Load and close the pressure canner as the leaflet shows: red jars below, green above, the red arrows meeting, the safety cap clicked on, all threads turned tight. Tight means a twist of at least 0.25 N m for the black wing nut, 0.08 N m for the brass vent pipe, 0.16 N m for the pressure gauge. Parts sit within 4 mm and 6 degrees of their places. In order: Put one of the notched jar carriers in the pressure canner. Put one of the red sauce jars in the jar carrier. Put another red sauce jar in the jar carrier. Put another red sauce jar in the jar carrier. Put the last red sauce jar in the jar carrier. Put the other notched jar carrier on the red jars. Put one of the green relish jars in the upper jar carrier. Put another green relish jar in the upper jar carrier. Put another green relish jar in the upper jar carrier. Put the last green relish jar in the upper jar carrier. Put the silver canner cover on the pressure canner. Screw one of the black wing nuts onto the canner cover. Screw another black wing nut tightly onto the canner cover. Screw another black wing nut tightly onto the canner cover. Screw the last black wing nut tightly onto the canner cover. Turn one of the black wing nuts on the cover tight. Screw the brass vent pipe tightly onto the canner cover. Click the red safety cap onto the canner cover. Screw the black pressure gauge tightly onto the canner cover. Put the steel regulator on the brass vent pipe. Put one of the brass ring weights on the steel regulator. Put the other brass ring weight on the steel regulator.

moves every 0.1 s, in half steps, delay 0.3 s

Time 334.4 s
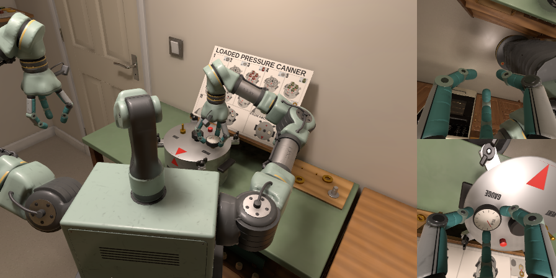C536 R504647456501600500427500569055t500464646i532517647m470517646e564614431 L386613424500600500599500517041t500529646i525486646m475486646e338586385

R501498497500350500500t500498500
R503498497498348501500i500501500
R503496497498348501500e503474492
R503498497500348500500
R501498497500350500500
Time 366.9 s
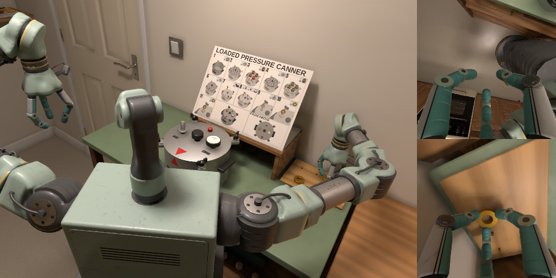C536 R618688459500600499400500493033t500477646i522513646m479512646e606626390 L387613424500600500599500517041t500529646i525486646m475486646e338586385

R424386485500484500500
R412392483500484500500
R410394482500484500500
R408396483500484500500
R408396483500484500500
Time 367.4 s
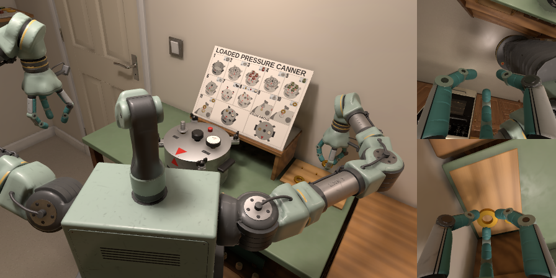C536 R610667458500600500401500485033t500477646i522513646m479512646e607617388 L387613424500600500599500517041t500529646i525486646m475486646e338586385

R404398484498484501500
R401404486499484503500i489493495m510496496
R391420494499488503500
R382440502500492500500
R374462515500496500500
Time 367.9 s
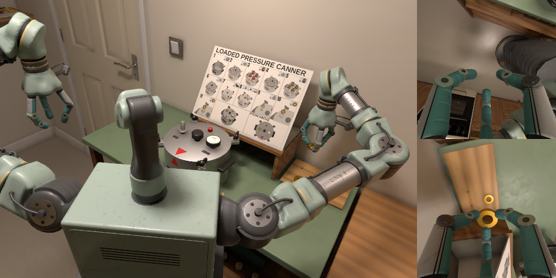C536 R591646455501600500404501473033t500477646i522513646m479512646e605607388 L387613424500600500599500517041t500529646i525486646m475486646e338586385

R369480523
R366492528
R365496529
R366498528
R366498528
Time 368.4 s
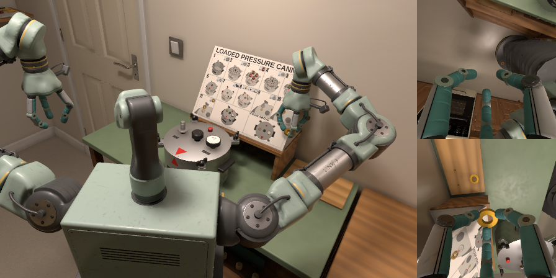C536 R566634456501600500405501468033t500477646i523513646m479512646e597599398 L387613424500600500599500517041t500529646i525486646m475486646e338586385

R366498528e415506582
R366496528
R366498528
R368498528
R369498529
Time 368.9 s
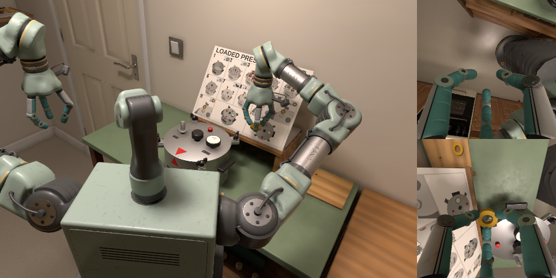C536 R538634463501600500405500467033t500477646i523513646m479512646e582598415 L387613424500600500599500517041t500529646i525486646m475486646e338586385

R369496529
R368496528
R368496528
R368498528
R373498528
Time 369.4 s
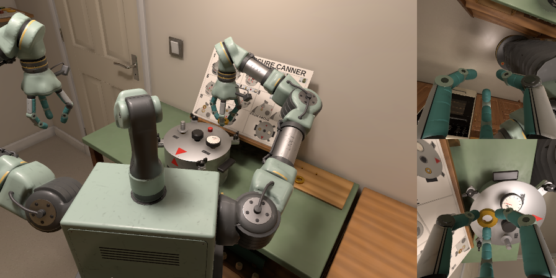C536 R509634470501600500405500468033t500477646i523513646m479512646e561598429 L386613424500600500599500517041t500529646i525486646m475486646e338586385

R390498523
R414496517
R450498510
R479498502
hold
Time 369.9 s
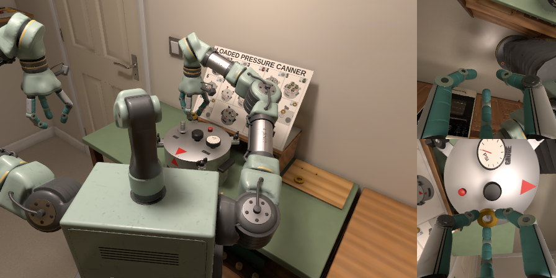C536 R482634477501600499405500468033t500477646i523513646m479512646e534596435 L386613424500600500599500517041t500529646i525486646m475486646e338586385

hold
R503496497
hold
R501504497
R504516498498500501500
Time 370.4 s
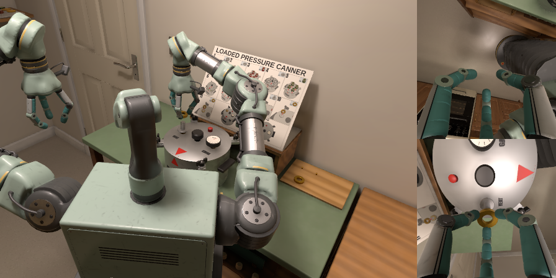C536 R475634478500600500405500468033t500477646i523513646m480512646e527596436 L387613424500600500599500517041t500529646i525486646m475486646e338586385

R506526498
R506530498497500499500
R505526496e499526507
R503522497i488494494m510495496e495528509
R500516496e496522506
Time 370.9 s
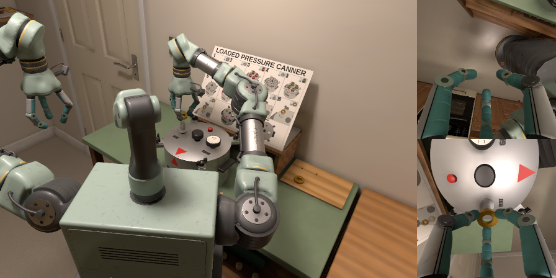C536 R475636478500600499405500467033t500477646i523513646m480512646e528597436 L386613424500600500599500517041t500529646i525486646m475486646e338586385

R501508497
R503502497
hold
hold
hold
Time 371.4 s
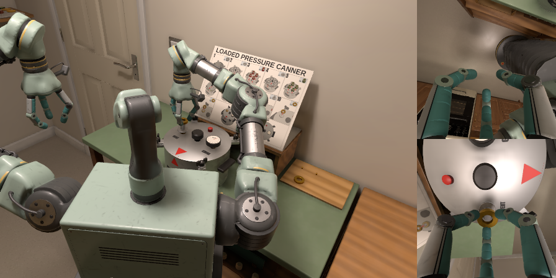C536 R475641478501600498405500467033t500477646i522513646m479512646e528602438 L386613424500600500599500517041t500529646i525486646m475486646e338586385

hold
hold
R505498496
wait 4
R503514497
R503530497
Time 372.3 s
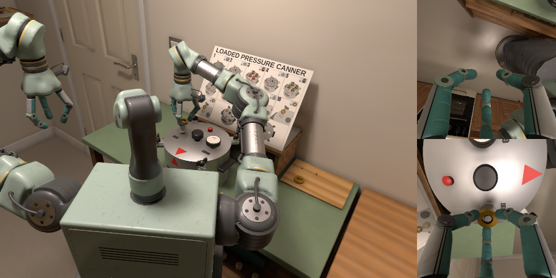C536 R476641478501600498405500467033t500477646i522513646m479512646e529602438 L386613424500600500599500517041t500529646i525486646m475486646e338586385

R503538497
R502534499
hold
R501506497
hold
hold
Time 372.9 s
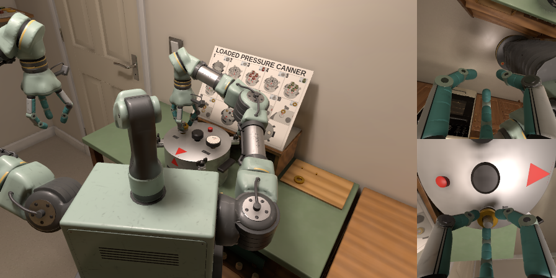C536 R476647478501600498405500467033t500477646i522513646m479512646e530606439 L386613424500600500599500517041t500529646i525486646m475486646e338586385

R503498497
hold
Rt500504499i494497498m505498498
R503496497t500501500i499500500m501500500
R503486497t500499500i501501500m499501500
R503468497t500497500i502501500m498501500
R507448495t500496500i503501500m497502500
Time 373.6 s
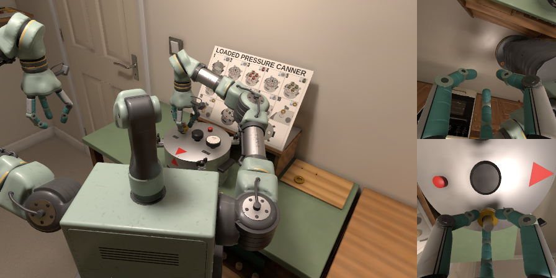C536 R476648478501600498405500467033t500477646i523513646m479512646e530607439 L386613424500600500599500517041t500529646i525486646m475486646e338586385

R515432489500504500500t500491500i507504500m493504500
R541434478500506500500t500488500i509505500m490505500
R578448463500510500500i506503500
R606470448501510502500m495503500
R622486439501512502500
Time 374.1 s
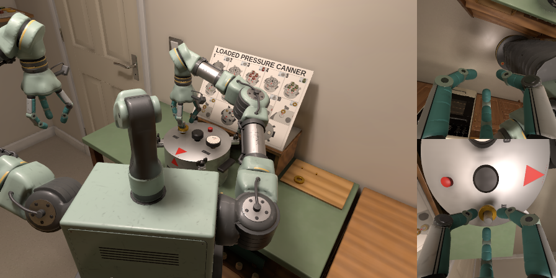C536 R476641478501600498405500468043t500471647i527516646m475515646e530602438 L386613424500600500599500517041t500529646i525486646m475486646e338586385

R628494437500512500500
R627498435500512500500
R625498436497512499500
R625498436498512501500
R626498438500512500500
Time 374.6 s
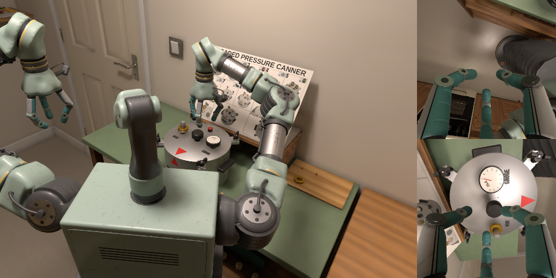C536 R497635468500600499403500475060t500462647i533519646m467519646e552599432 L387613424500600500599500517041t500529646i525486646m475486646e338586385

R626498438500512500500
R626498438500512500500
R626498438500512500500
R626498438500512500500
R625498436499512498500
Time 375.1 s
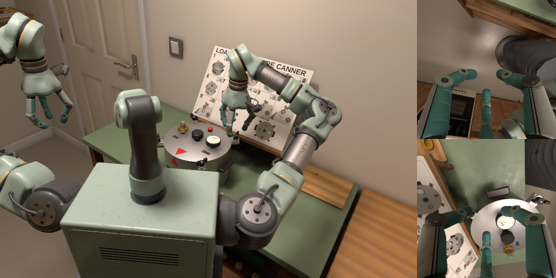C536 R523635456500600499401500484060t500462647i533519646m467519646e578601419 L386613424500600500599500517041t500529646i525486646m475486646e338586385

R625498436499512498500
R626498438499512498500
R626506449500512500500
R629518465500512500500
R621536494500512500500
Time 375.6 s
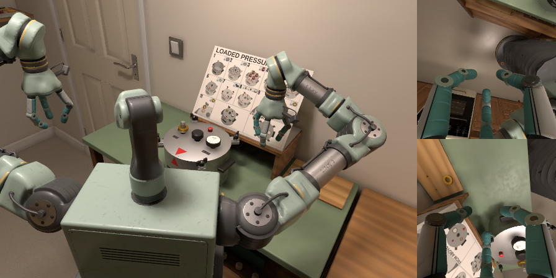C536 R550635443500600500400500493060t500462647i533519646m467519646e598603399 L387613424500600500599500517041t500529646i525486646m475486646e338586385

R609554527500512500500
R591568557499512498500
R574576577501512497500
R557584582501510497500
R544596577502510499500
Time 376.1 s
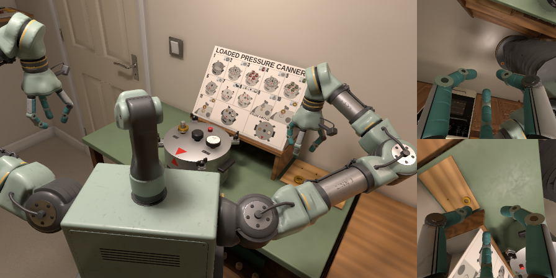C536 R576640438499600500400499502060t500462647i533519646m467519646e608608381 L387613424500600500599500517041t500529646i525486646m475486646e338586385

R531602558502508499500
R520600537
R510576518
R502544506
R500516500
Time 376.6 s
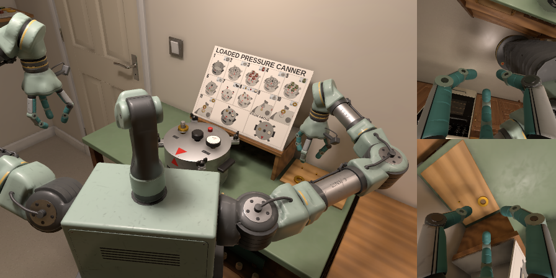C536 R589659453499600499400499509060t500462647i533519646m467519646e607616387 L387613424500600500599500517041t500529646i525486646m475486646e338586385

hold
hold
hold
hold
hold
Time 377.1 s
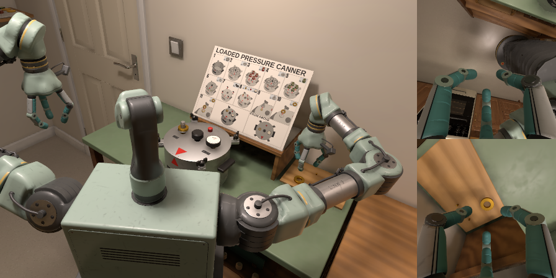C536 R590669456500600500401500510060t500462647i533519646m467519646e607621388 L387613424500600500599500517041t500529646i525486646m475486646e338586385

R497496499
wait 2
R496522500t500505500i496498500m504498500
R494546501
R496570500t500501500i499500500m501499500
R497578499500498500500t500504499i496498499m505497499
R499576498t500501500i499499500m502499500
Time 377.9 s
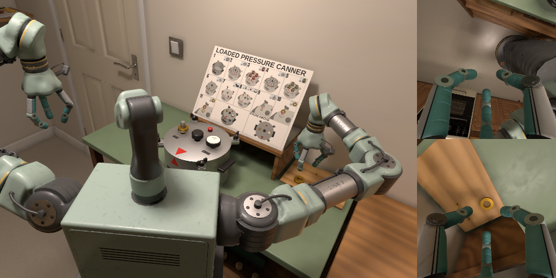C536 R589671456500600500401500510056t500465647i531518646m469518646e607621388 L387613424500600500599500517041t500529646i525486646m475486646e338586385

R498568496t500503499i497498499m504498499
R499544498t500499501i500500501m499500501
hold
hold
hold
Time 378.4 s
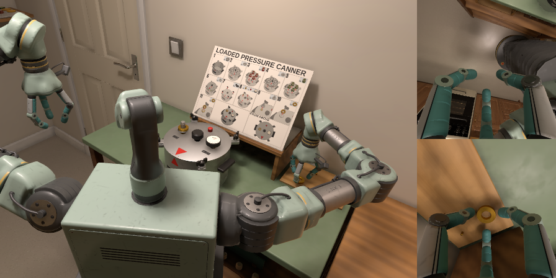C536 R589687456500600500400500509047t500468646i528516646m473516646e607628388 L387613424500600500599500517041t500529646i525486646m475486646e338586385

hold
R499500498t500506500i496498500m505497500
hold
R499502498t500506500i496497500m505497500
Rt500506500i496497500m505497500
R500500496t500506500i496497500m505497500
Rt500502500i498499500m505497500
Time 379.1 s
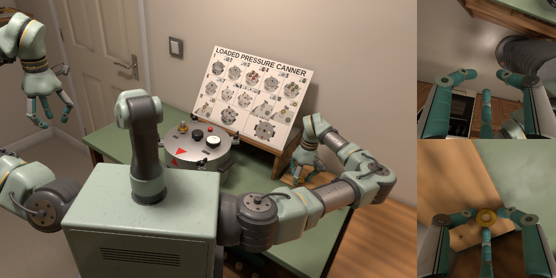C536 R589689457500600500400500509043t500471647i526515647m474515647e607630388 L387613424500600500599500517041t500529646i525486646m475486646e338586385

Rt500503499i498499499m502499499
Rt500506497i493496497m506497497
Rt500510496i489494495m510495495
Rt500510496i488493495m512493495
hold
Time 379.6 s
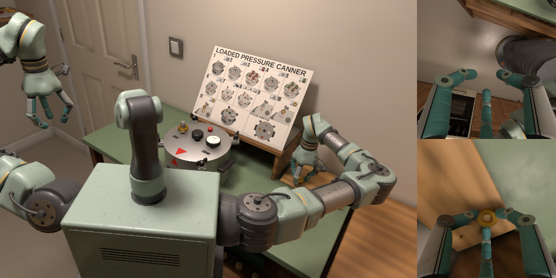C536 R589689456500600500400500509035t500475647i523513647m478512647e607630388 L387613424500600500599500517041t500529646i525486646m475486646e338586385

Rm511494495
hold
R499498498
R499494498
R499488498
R500466500
R499438498t500506498i492494497m508497497
R499404498500498500500
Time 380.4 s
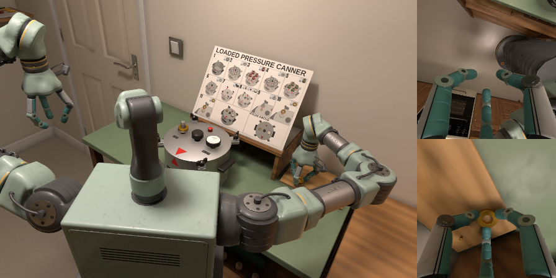C536 R589689456500600500400500509032t500477646i522513646m479512646e607630388 L387613424500600500599500517041t500529646i525486646m475486646e338586385

R498378494500496500500t500507498i491494496
R490364482500492500500t500508497i489494495m509495496
R481364467500490500500t500509497i488493495m510494496
R470372445499490498500i487493495m511494496
R461382429500490500500i488493495
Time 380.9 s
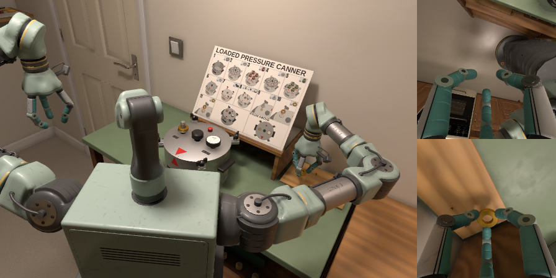C536 R589675456500600500400500509033t500476647i523513647m480512646e607624388 L387613424500600500599500517041t500529646i525486646m475486646e338586385

R453388420500490500500
R444392419500490500500
R428398433500490500500
R410410451498490501500e480440515
R389430480498490501500e465440545
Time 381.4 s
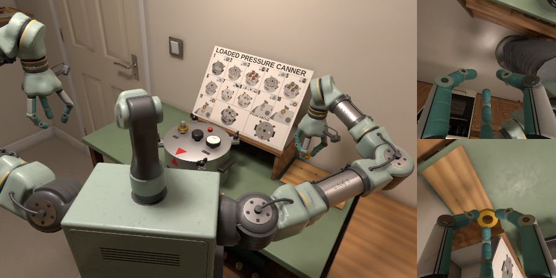C536 R583649446500600500400500501033t500477647i522513646m479512647e608612383 L387613424500600500599500517041t500529646i525486646m475486646e338586385

R375450507498490501500
R368472532498490501500
R368486547500490500500
R369496555500490500500
R370498557501490502500
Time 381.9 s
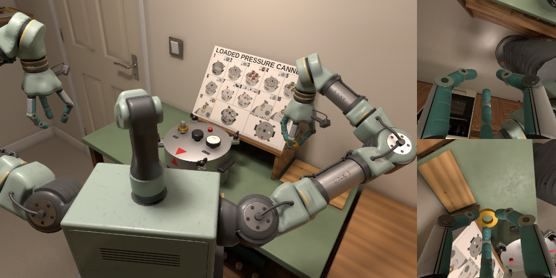C536 R564632437500600500400500494032t500477647i522513646m479512647e604601387 L387613424500600500599500517041t500529646i525486646m475486646e338586385

R370500557501490502500
R371500559501490502500
R373500558500490500500
R373500558500490500500
R373500558500490500500
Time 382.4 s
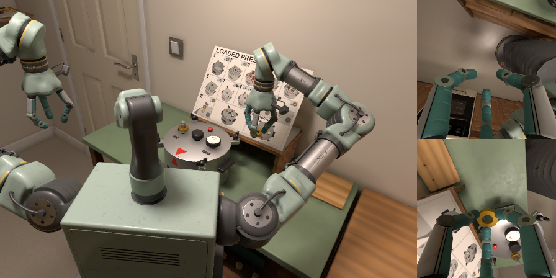C536 R536630449500600500401500487032t500477647i522513646m479512647e587597409 L387613424500600500599500517041t500529646i525486646m475486646e338586385

R373500558501490502500
R373500558503490501500
R373500558503490501500i488492495m512495495
R373500558503490501500
R376500557501492502500
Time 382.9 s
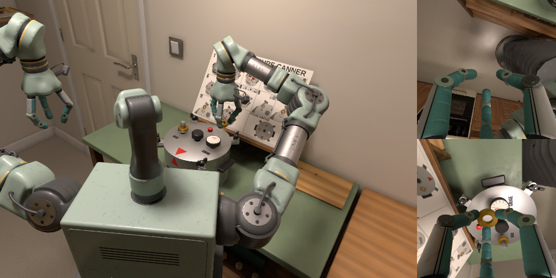C536 R508631462501600499402500479032t500477647i522513646m479512647e563594426 L386613424500600500599500517041t500529646i525486646m475486646e338586385

R392506548503492501500
R416512538503494501500
R450510521
R480506509
hold
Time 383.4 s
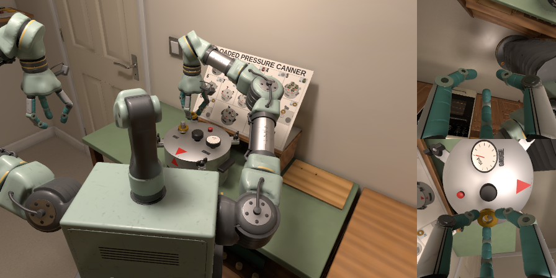C536 R481632475500600499404500473032t500477647i523513646m480512646e535592434 L386613424500600500599500517041t500529646i525486646m475486646e338586385

hold
hold
hold
hold
hold
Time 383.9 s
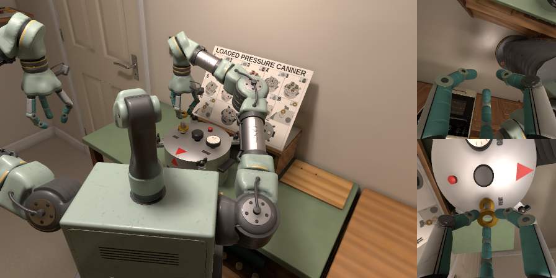C536 R475634478500600500404500471032t500477647i523513646m480512646e528593435 L387613424500600500599500517041t500529646i525486646m475486646e338586385

hold
hold
R505510496498500501500
R507522497i488494495
R507530497
R507528497
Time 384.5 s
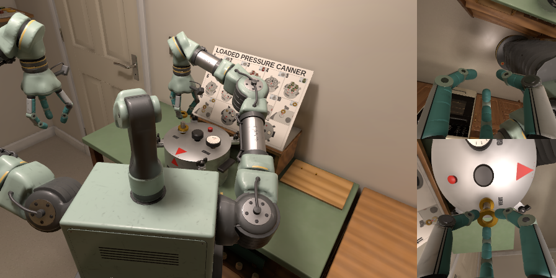C536 R475634478500600500404500471032t500477647i523513646m480512646e528593435 L386613424500600500599500517041t500529646i525486646m475486646e338586385

R505524496
R503520497498500501500
hold
hold
hold
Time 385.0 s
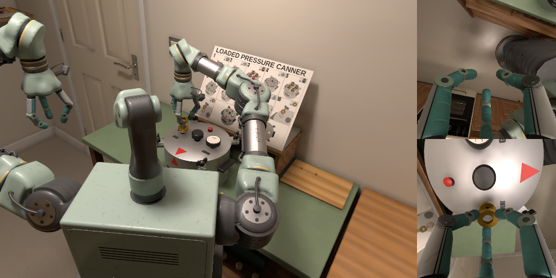C536 R476640478500600499404500471032t500477647i523513646m480512647e530597436 L386613424500600500599500517041t500529646i525486646m475486646e338586385

hold
R503510497
R503520497
R503524497
R503520497e499524507
hold
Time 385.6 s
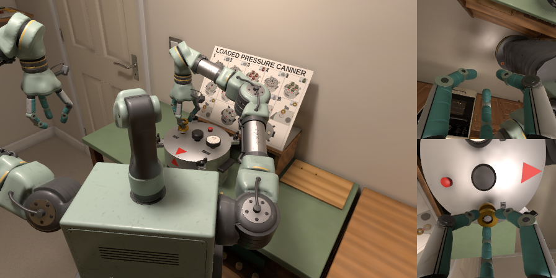C536 R476642478500600499404499471032t500477647i523513646m480512647e530599437 L386613424500600500599500517041t500529646i525486646m475486646e338586385

R500506496
hold
hold
R503496497
hold
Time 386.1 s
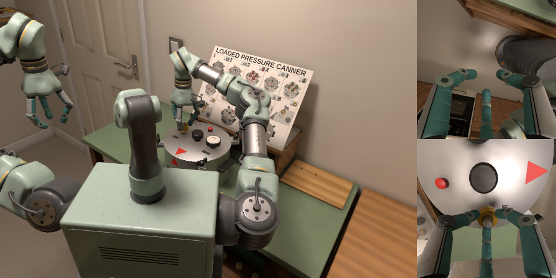C536 R476646478500600498404499471032t500477647i523513646m480512647e531603438 L386613424500600500599500517041t500529646i525486646m475486646e338586385

hold
hold
R504496498t501508497m510494496
hold
hold
Ri487493494m511495495
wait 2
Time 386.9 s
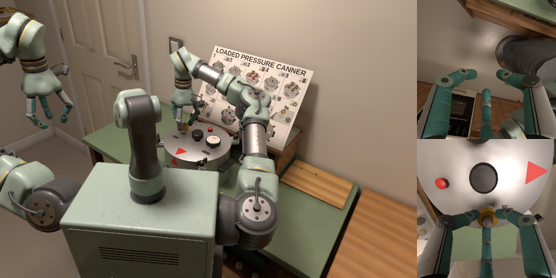C536 R476646478500600498404499471032t500477647i522513646m479512647e531603438 L386613424500600500599500517041t500529646i525486646m475486646e338586385

R503496497t500504499i494496498m506498498
R503492497t500501500i500500501m500500501
R503478497t500499500i501501500m499501500
R505460496502498499500t500497500i502501500m498501500
R515444485502488499500t500495499i503502499m497502499
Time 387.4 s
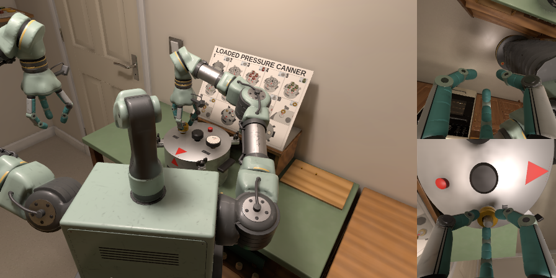C536 R476645478500600499404499471033t500476647i523513646m479512647e531603438 L386613424500600500599500517041t500529646i525486646m475486646e338586385

R530438474500474500500t500493500i505502500m494503500
R556430457500454500500i503501500
R575426442500436500500
R587424433501424502500
R591424429500420500500
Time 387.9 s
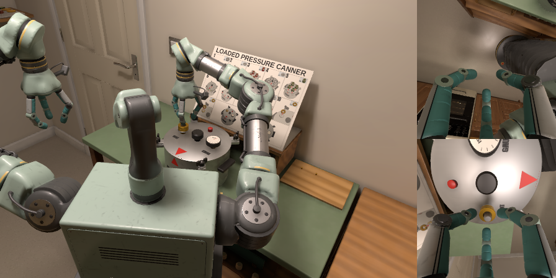C536 R479636476500600499407500463044t500470647i527516646m474515647e532597436 L386613424500600500599500517041t500529646i525486646m475486646e338586385

R593430428500420500500
R596436424500422500500
R600444423500434500500
R603452419500450500500
R605464419500470500500e596488435
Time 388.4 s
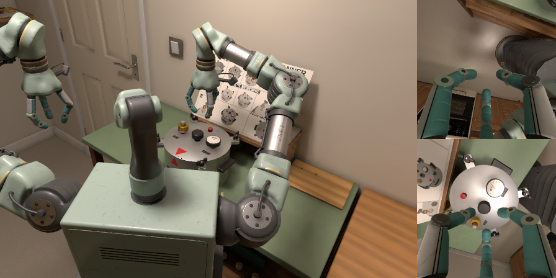C536 R497621463500600500440500420047t500469647i527516647m472516647e551585427 L387613424500600500599500517041t500529646i525486646m475486646e338586385

R606474418
R606484418
R608492417
R607496415
R607498415
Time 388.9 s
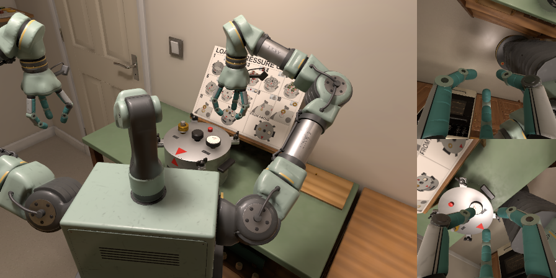C536 R518613446500600501466501406047t500469647i527516647m472516647e572579412 L386613424500600500599500517041t500529646i525486646m475486646e338586385

R607498415
R607498415
R607498415
R603498419e558518386
R588500430
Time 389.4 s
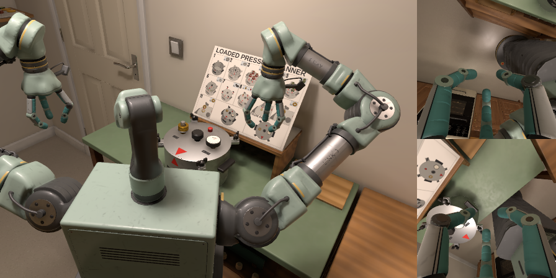C536 R541612428500600501466501406047t500469647i527516647m472516647e592582393 L387613424500600500599500517041t500529646i525486646m475486646e338586385

R568500445
R542498465
hold
hold
hold
